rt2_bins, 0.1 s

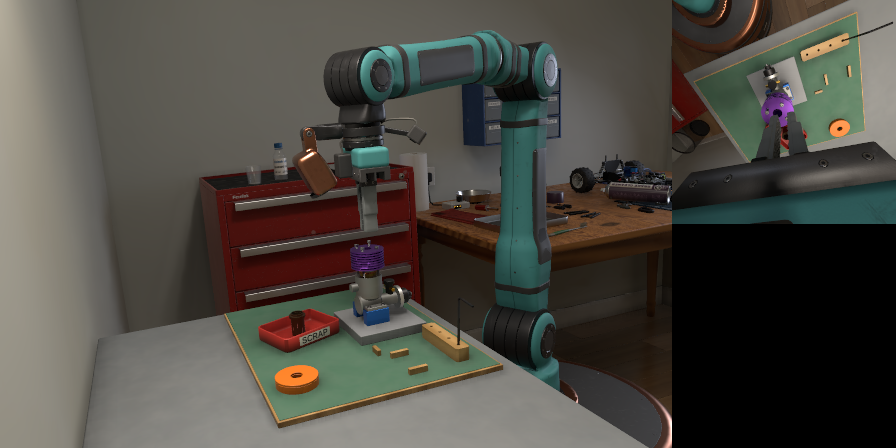R 504 246 189, 0 0 -100, 8 100 0, 11. Camera 803 1072 372, -28 -94 -20, -95 30 -8

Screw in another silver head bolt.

0 128 128 128 128 129 167 229
